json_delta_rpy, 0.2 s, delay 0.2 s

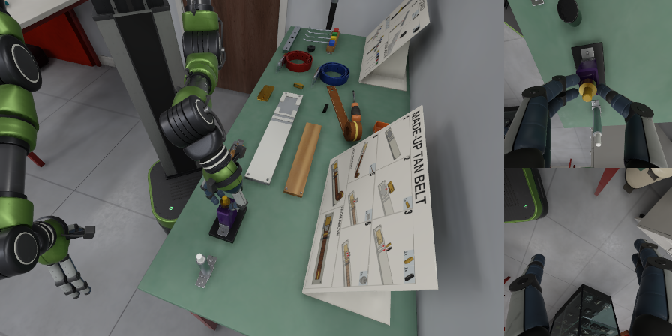R 635 -246 906, 0 0 -100, 100 0 0, 126, tips 0 -75 146, 12 74 147, -12 74 147. L 636 111 969, -5 -3 -100, 80 59 -5, 24, tips 0 21 144, 12 -20 146, -12 -21 146. Base. Camera 957 72 1507, -58 20 -79, 33 94 -1

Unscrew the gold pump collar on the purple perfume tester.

{"left": {"rotation": {"roll": 0.0, "pitch": 0.0, "yaw": -1.7}, "middle": {"middle_x": 0.0, "middle_y": -0.6, "middle_z": 1.0}}}
